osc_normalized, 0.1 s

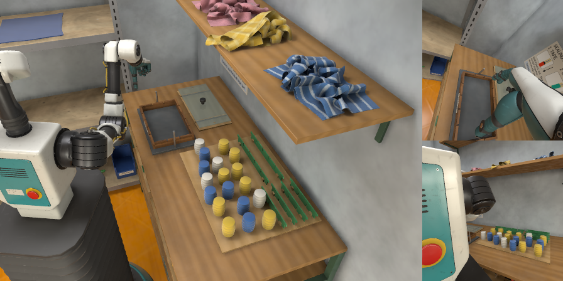R 584 -180 326, 0 0 -100, 100 0 0, 96, tips 15 -12 123, 24 105 124, 6 106 125, -10 40 67, -22 39 60. Base. Camera -713 -611 1116, 76 6 -65, 9 -100 0

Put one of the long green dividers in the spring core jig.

[0.001, -0.001, -0.034, 0.000, 0.000, 0.000, -1.00, 0.000, 0.000, 0.000, 0.000, 0.000, 0.000, 0.000, 0.000, 0.000, 0.000, 0.000, 0.000, 0.000, 0.000, 0.000, 0.000, 0.000, 0.000]
